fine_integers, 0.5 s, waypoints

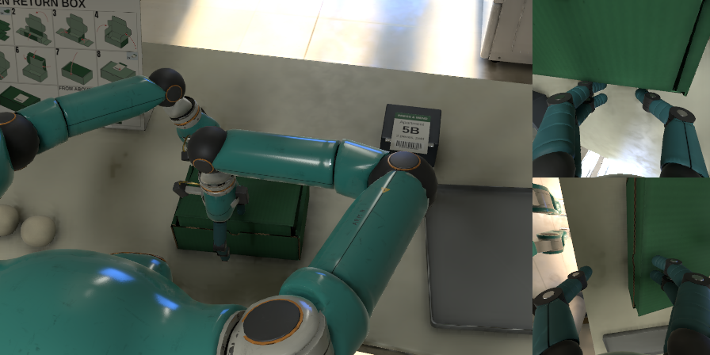R 413 -33 114, 8 0 -100, 99 10 8, 83, tips 0 -50 146, 12 50 147, -12 50 147. L 613 47 62, 10 -34 -93, 1 94 -34, 39, tips 0 29 145, 12 -28 147, -12 -27 147. Base. Camera -245 -333 1061, 63 21 -75, 25 -97 -6
41316,-3264,11410,20646,22831,816,8343,0,-5047,14577,1152,5029,14676,-1151,4983,14684,61294,4719,6245,-119,29928,-5294,3925,0,2858,14546,1151,-2806,14699,-1152,-2747,14650,0,0,0

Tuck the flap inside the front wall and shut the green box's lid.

40996,-3329,8858,20778,22994,545,8314,0,-5016,14556,1152,4959,14685,-1151,4930,14690,61306,4726,6202,-110,29927,-5281,3943,0,2865,14543,1152,-2751,14636,-1151,-2735,14654,0,2,-1
